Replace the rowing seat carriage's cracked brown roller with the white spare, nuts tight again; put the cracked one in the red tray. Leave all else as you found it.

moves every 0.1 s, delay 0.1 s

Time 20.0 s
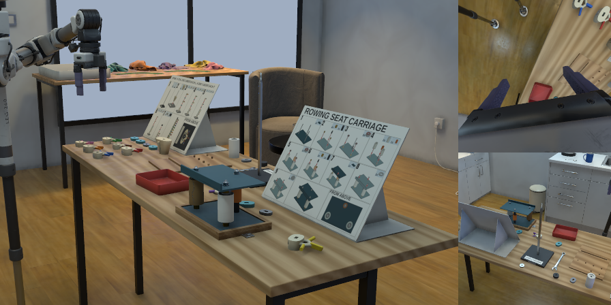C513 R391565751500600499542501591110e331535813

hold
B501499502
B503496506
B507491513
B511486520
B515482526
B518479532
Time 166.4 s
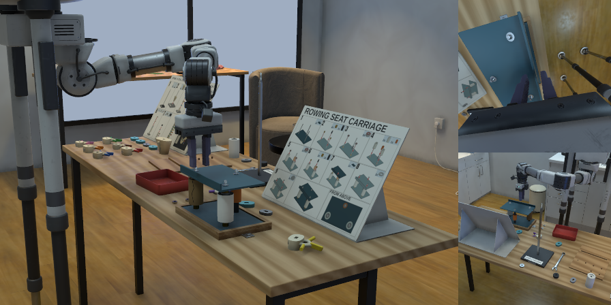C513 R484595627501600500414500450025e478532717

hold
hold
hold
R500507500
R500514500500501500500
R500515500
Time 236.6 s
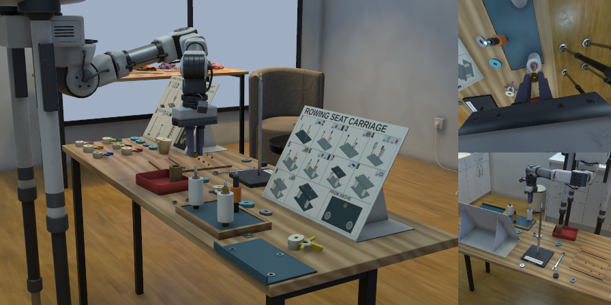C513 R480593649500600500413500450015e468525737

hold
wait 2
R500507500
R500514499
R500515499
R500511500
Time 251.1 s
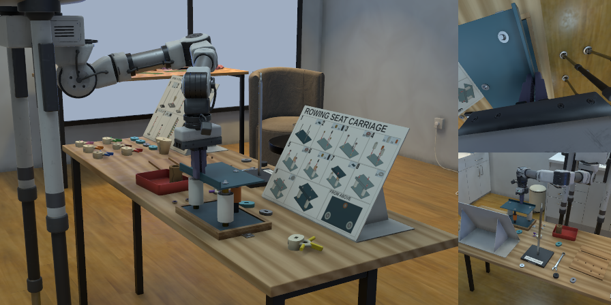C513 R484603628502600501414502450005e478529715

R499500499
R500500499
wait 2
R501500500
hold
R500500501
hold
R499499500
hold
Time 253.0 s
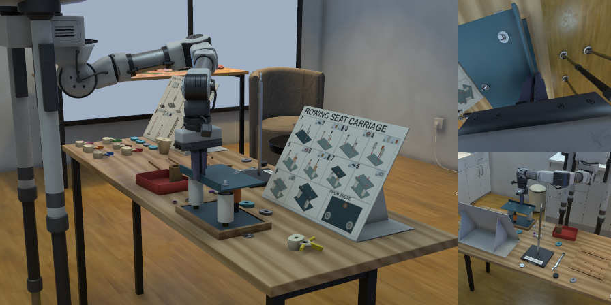C513 R484604628502600501414502450005e478529715

R500501500500500500519
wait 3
R500501500500500500500
hold
R500494501
R500482501499500501500
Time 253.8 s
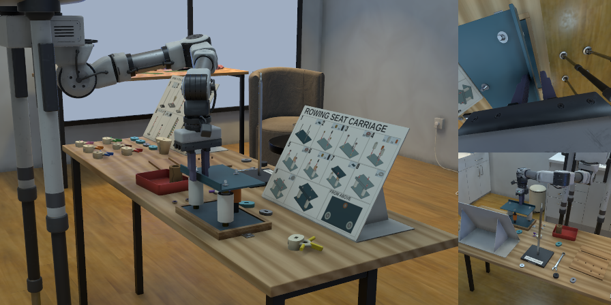C513 R484604628502600501414502450024e478529715

R499477512499495501500e493491516
R499482530500485501500e488492531
R499490545500477501500
R499495550500475500500
R498499552500475500500
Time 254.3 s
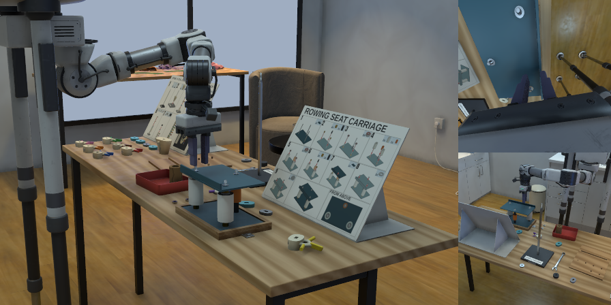C513 R484595641500600500428500431024e470524732

R498500552500474500500
R498501552500474500500
R498501551500474500500
R498506549500474500500
R499516546501473501500
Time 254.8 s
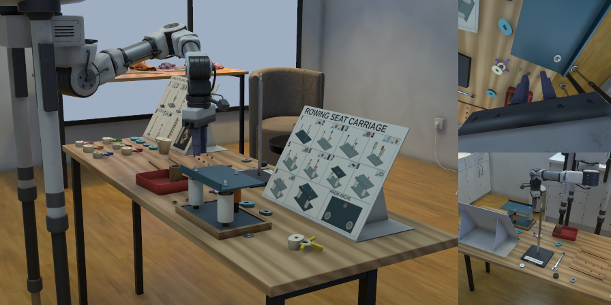C513 R483596669501600499467500406024e453522755

R499529538501478501500
R499540525500489500500
R499546513
R500548505
R500542501
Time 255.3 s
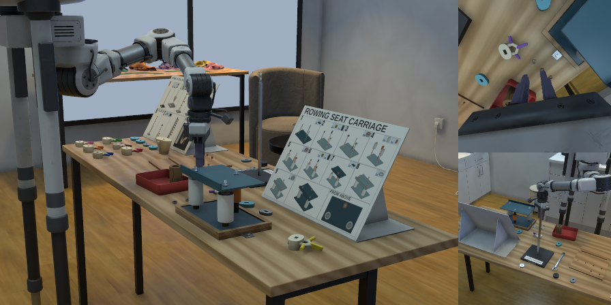C513 R482614683500600500491500400024e448530762

R500532499
R500519500
R500508500
hold
hold
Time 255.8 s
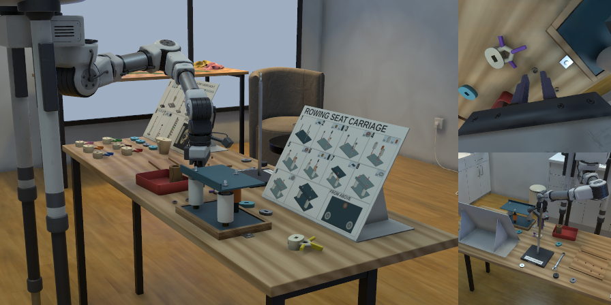C513 R482626683500600500491500400024e450536761

hold
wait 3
R500508500500501500500
R501515499500502500500
R501515499500502500500
R500511499
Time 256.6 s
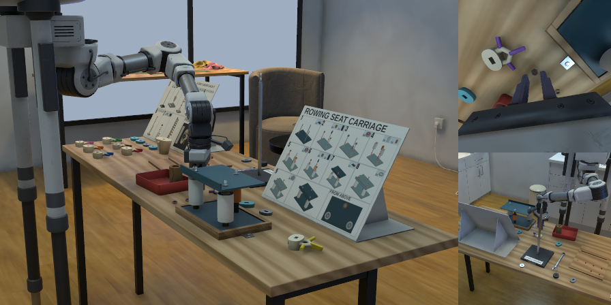C513 R482629683500600500489500401024e451538760

R500509500500501500500
R500509500
hold
hold
hold
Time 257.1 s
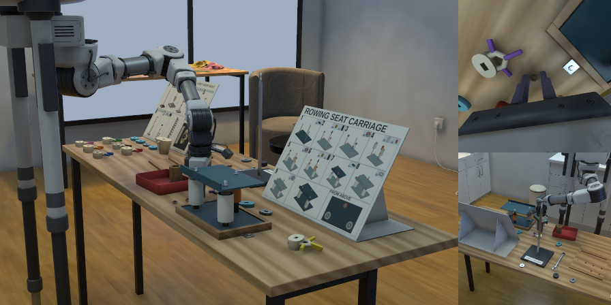C513 R483634683500600500488500401024e452540760

R500500500500500500483
hold
hold
hold
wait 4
R500487500
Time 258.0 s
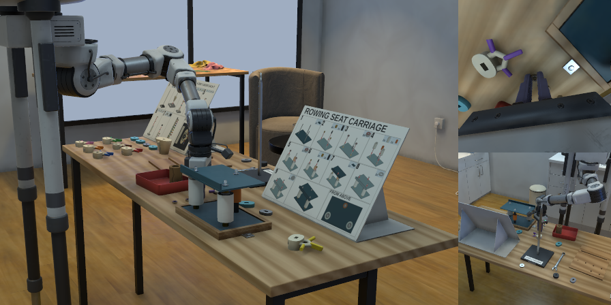C513 R483634683500600500488500401012e452540760

R500472500
R500457501
R500450500
R501446499
R502447495500499501500e493476498
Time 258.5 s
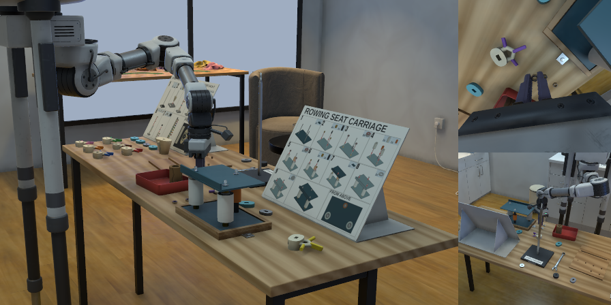C513 R482618683501600500488500401012e449531761

R505452483500496501500
R508460470500492500500
R512474458501488500500
R513488451501486500500
R514497447500485500500
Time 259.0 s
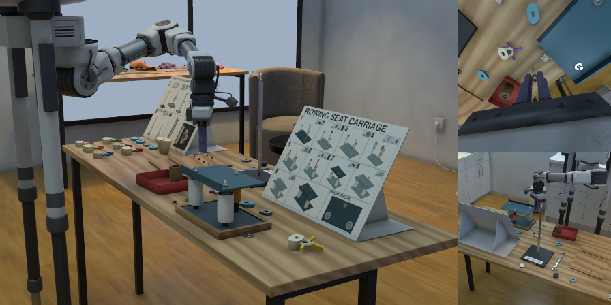C513 R486595671500600500498500400012e453519753

R514500446499485500500
R514500446499485499500
R514500447500486499500
R515500447500486499500
R514501447500486500500
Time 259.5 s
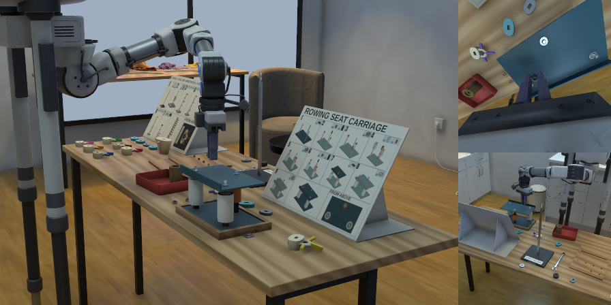C513 R493594643500600500525500403012e470518728

R514501448500486500500
R513501451500487499500
R510500462500489499500
R507500474499493499500
R504500488499496500500
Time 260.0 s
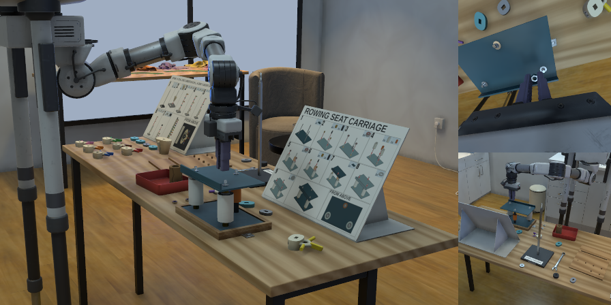C513 R500595617500600501547501412012e478520703

R501500496
R500500500500500500500
hold
hold
hold
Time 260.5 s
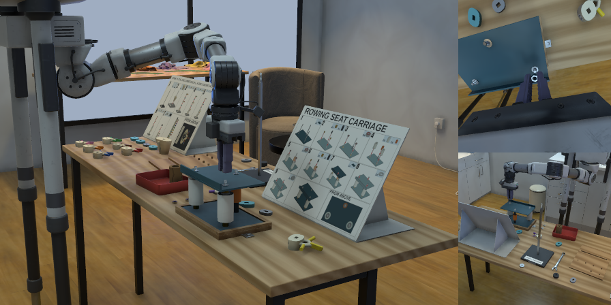C513 R501595614500600500550500414012e479521700

hold
R500509499
R500517499
R500516499
R500510499
R500508499
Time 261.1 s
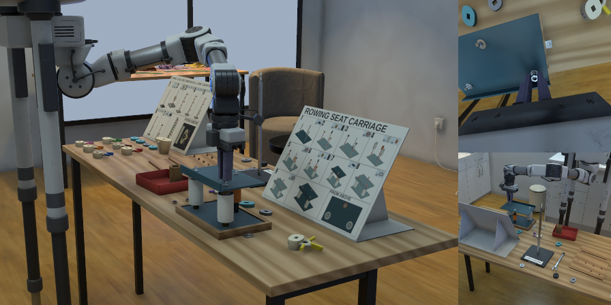C513 R501600614500600500550500414012e479523699

R500509500
R500509500
hold
hold
hold
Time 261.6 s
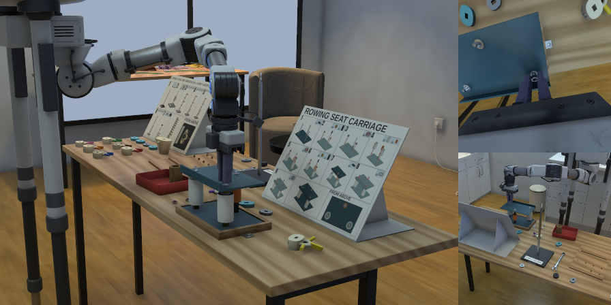C513 R501601614500600500550500414013e480524699

R500502499
R499497499
R499496499
hold
hold
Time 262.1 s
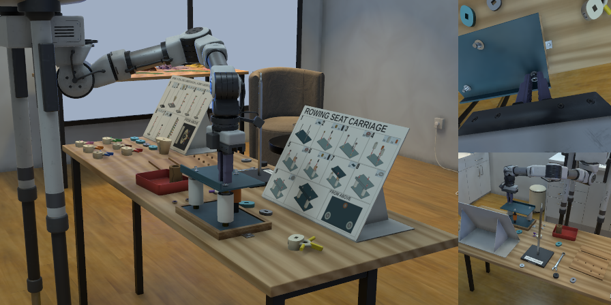C513 R501601614500600500550500414012e480524699

hold
hold
R500501500
R500502500
R500502500
hold
R500502500
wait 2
R499501499
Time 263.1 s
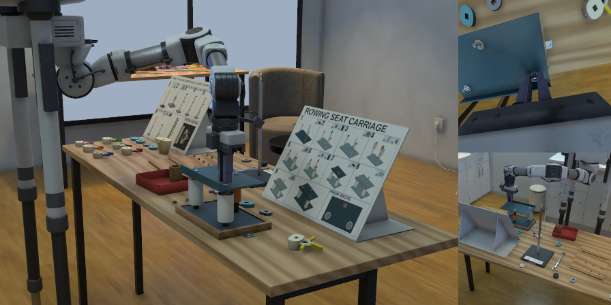C513 R501601614500600500550500414012e480524699

R499501500
R499502500
hold
R500502500
R500503500
R500503500500500500500
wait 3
R500502500
hold
hold
R500501501
R500502500
R501502499
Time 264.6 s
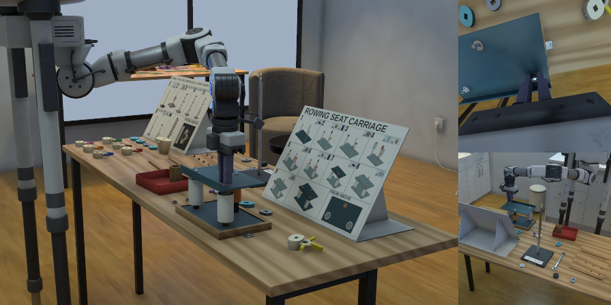C513 R501602614500600500550500414012e480524699

hold
R500501499
R499501499
R499502499
hold
R498501500
R498501501
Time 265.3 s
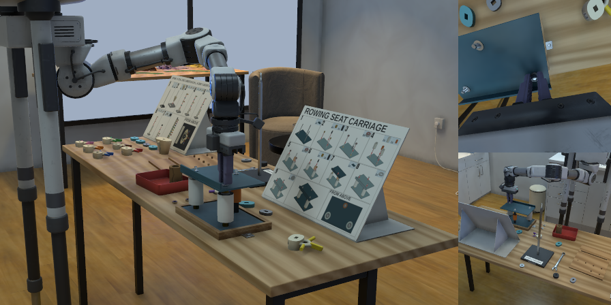C513 R501602614501600500550500414012e480524699

R498502501
R499502501
R500502501
hold
R501502501
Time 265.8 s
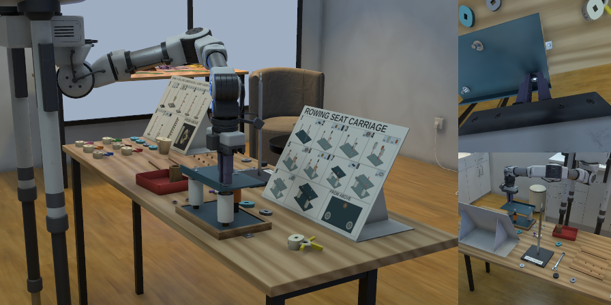C513 R501602614500600500550500414012e480524699

R501502500
hold
R502501500
hold
R502502500
hold
R503502500
R504501499
R500500500500500500500
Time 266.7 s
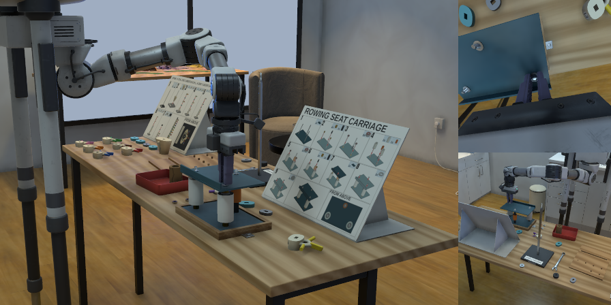C513 R501602614500600500550500413012e480525699

hold
hold
hold
hold
R500501500500504500504
R499501500500524500500
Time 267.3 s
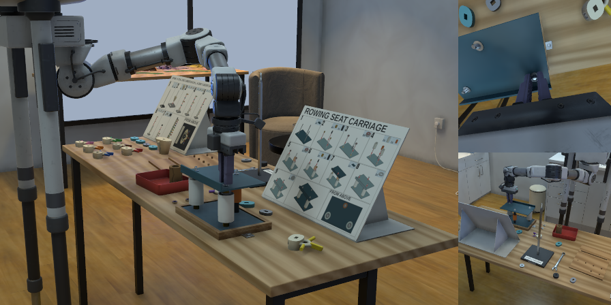C513 R501602614500600500550500414012e480525699

R499502500500546501500
R499502499500558501500
R499502499500560501500
R499501499499560501500
R499501499499560501500
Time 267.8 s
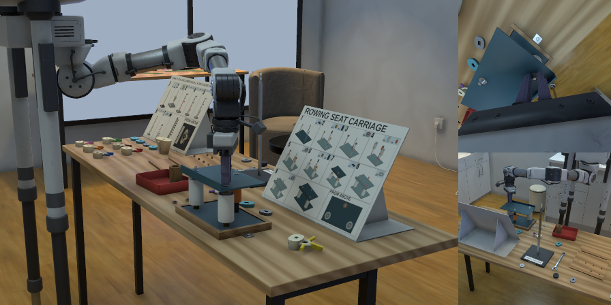C513 R501602614500600501476501403012e481528700

R499501499499561501500
R499501499500561501500
R499501499500560501500
R499501499499560501500
R499501499499561501500
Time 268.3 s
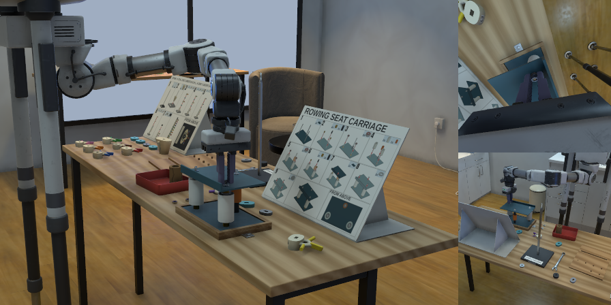C513 R501602614500600501403500475012e481532700

R499501500499561501500
R498501500499560501500
R498501500500560501500
R499501500500561501500
R499501500500561501500
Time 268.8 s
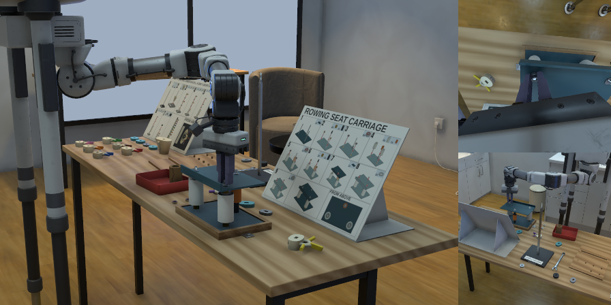C513 R501602614500600500433500574012e482536701

R499501500500560501500
R499501500500560501500
R500501500500561501500
R500502500500559501500
R500501501500548501500
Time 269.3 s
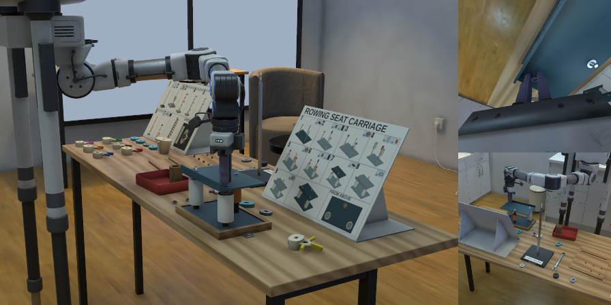C513 R501602614501600500545500589012e482539702

R500501501500534501510
R500501500500519501508
hold
R500501500
hold
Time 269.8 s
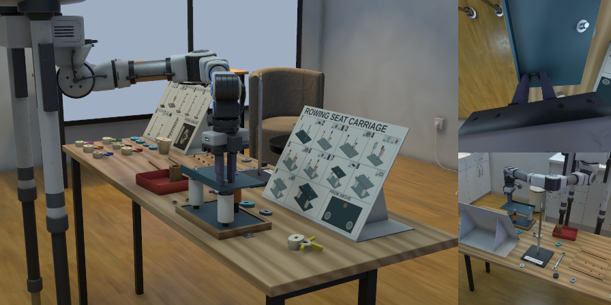C513 R501602614500600500578500562022e482540702

hold
hold
hold
hold
R500500500500475500500
R500500500501450499500
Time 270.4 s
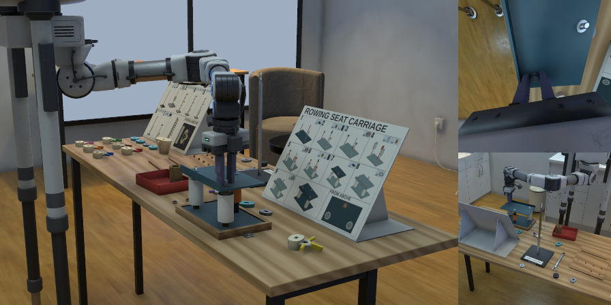C513 R501603614500600500576500565020e482540702

R500500500501439499500
R500500500500438499500
R500500501500438500500
R500500500500438500500
R500500500500438500500e500498499
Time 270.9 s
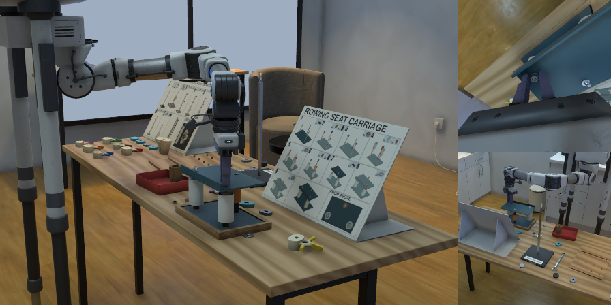C513 R501602614500600500477500597020e482537702

R500500500500438499500
R500500500501438499500
R500500500501438499500
R500500500500438500500
R500500500500438499500
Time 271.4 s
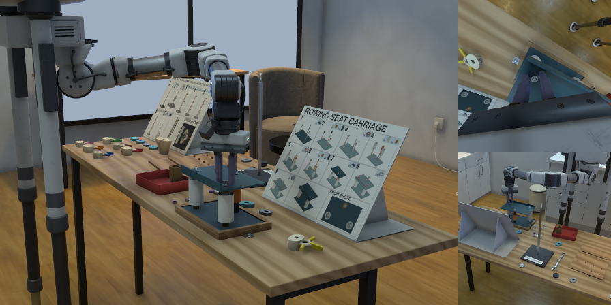C513 R501602614500600501402500521020e482535701

R500500500500438499500
R500499500500439499500
R500499500500438500500
R500500500500438500500
R500500500501438499500
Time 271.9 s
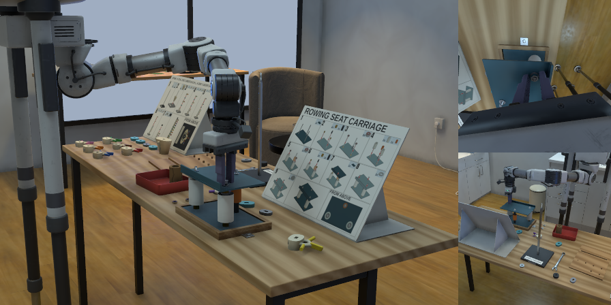C513 R501602614499600500439500421020e481531701

R500500500501438499500
R499500500500438499500
R500500500500438499500
R500500500500438500500
R500500500501440500500
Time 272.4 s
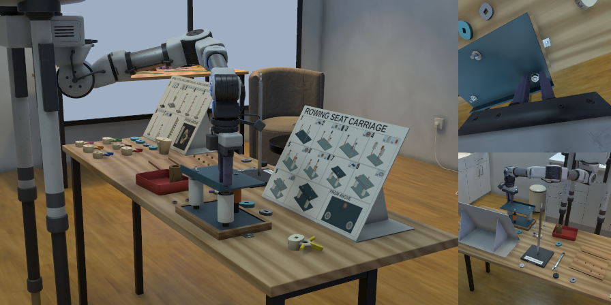C513 R501602614500600500545500411020e480526700

R500500500501447500500
R500500500500458499489
R500500500500475499500
hold
hold
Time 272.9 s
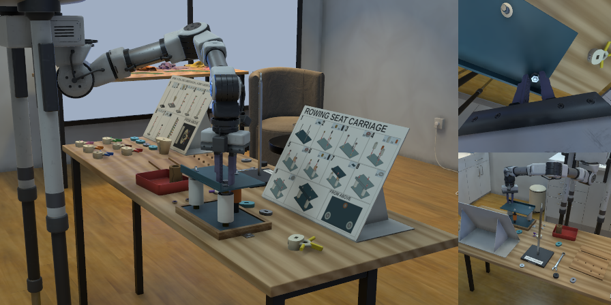C513 R501602614500600500593500464020e479521698

hold
hold
hold
R500500501500500501496
hold
hold
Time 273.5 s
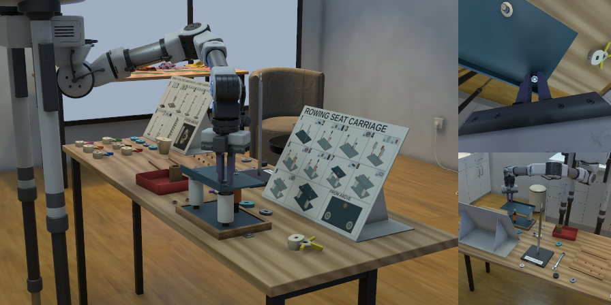C513 R501602614500600500593500464013e479521698

R499500500500525500500
R499500500500550500500
R500500500500561501500
R500499500500562501500
R500499500499562501500
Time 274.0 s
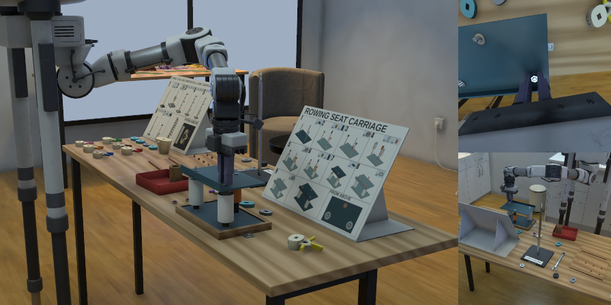C513 R501602614500600500540500408012e480525699

R500499500499562501500
R500499500499562501500
R500499500499562500500
R500499500499562500500
R500499500500562501500
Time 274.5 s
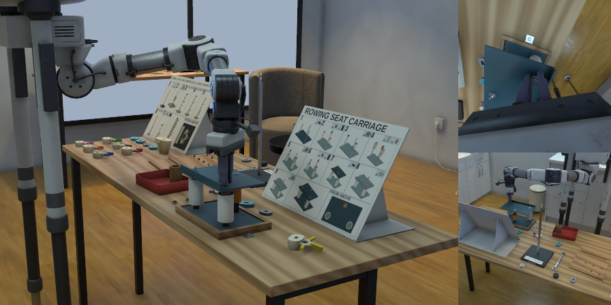C513 R501602614500600500443500418012e481530700

R500499500500562501500
R500499500499562501500
R500499500499562501500
R500499500500562500500
R500499500500562500500
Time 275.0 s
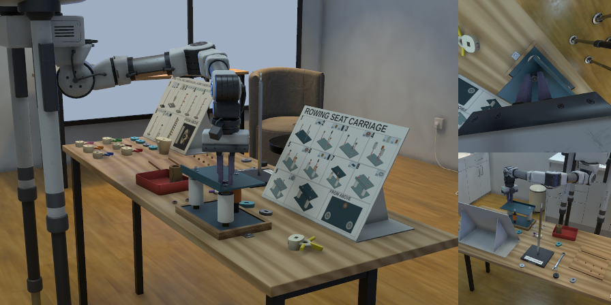C513 R501603614500600500401500516012e481534701

R500499500500562501500
R500499500500562501500
R500499500500561501500
R500499500499561501500
R500499500499562501500
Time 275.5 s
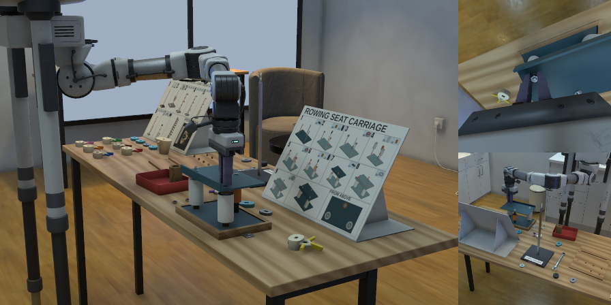C513 R501603614500600500471500596012e482537701

R500499500500562501500
R500499500500561500500
R500499500500553500500
R500499500500543500510
R500499500500525500507
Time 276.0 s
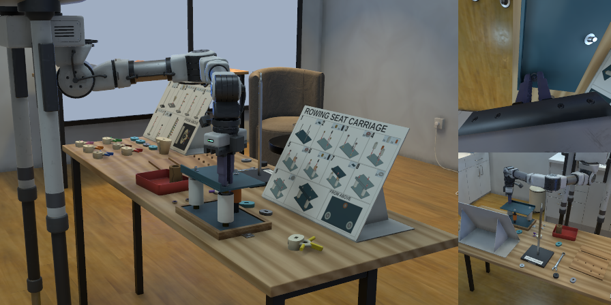C513 R501603614500600500568500573012e482539702

hold
R500499500500501500500
hold
hold
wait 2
R500500500500475500500
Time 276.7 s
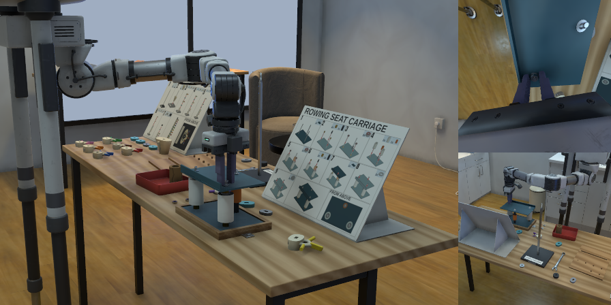C513 R501602614500600500578500563019e482540702

R500500500500450500500
R500500500500439499500
R500500500500438499500
R500500500500438500500e500499499
R500500500500438500500
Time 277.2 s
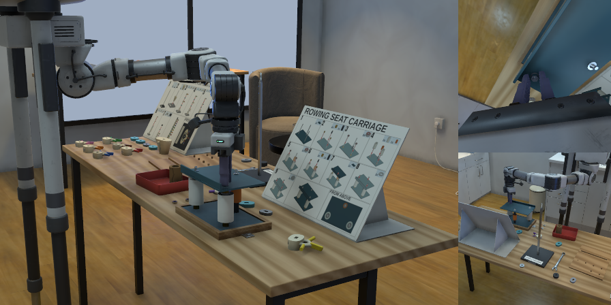C513 R501602614500600500510500600019e482538702

R500500500501438500500
R499500500501438499500
R500500500500438499500
R500500500500439499500
R500500501500438500500
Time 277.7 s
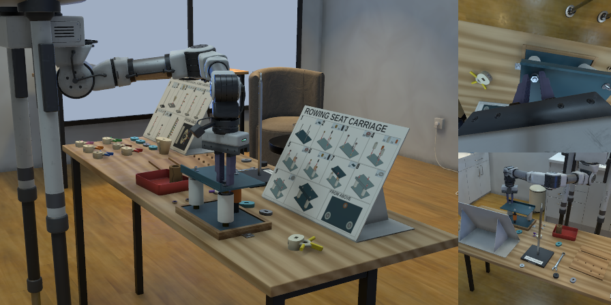C513 R501602614500600500414500552019e482536701

R500500500500438500500
R500500500500438499500
R500500500501438499500
R500500500501438499500
R500500500500438499500
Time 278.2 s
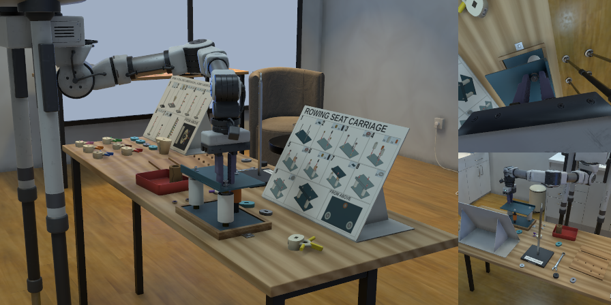C513 R501602614500600500416500445019e481532701

R500500500500438499500
R500500501500438500500
R500500500500439500500
R500500500501439499500
R500500500501438499500
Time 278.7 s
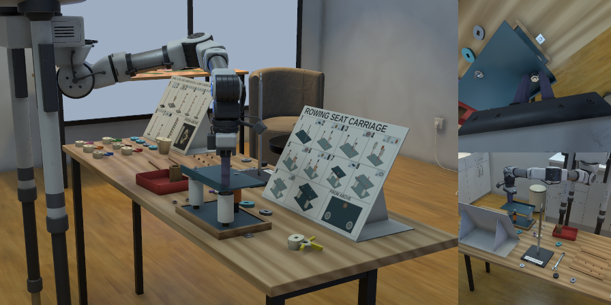C513 R501602614500600500524500403019e480526699

R500500500500439499500
R500500500500447499500
R499500500500458500489
R500500500500475500500
hold
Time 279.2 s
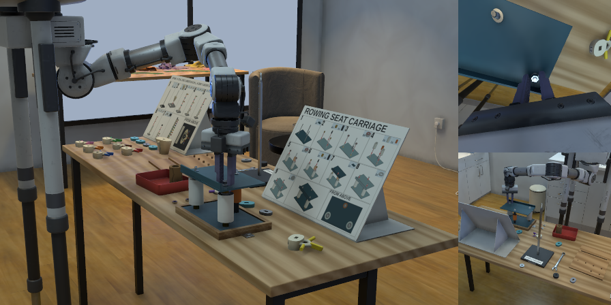C513 R501602614500600500592500461019e479521698

R500500500
hold
hold
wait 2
R499500500500525501500
R499500500500550501500
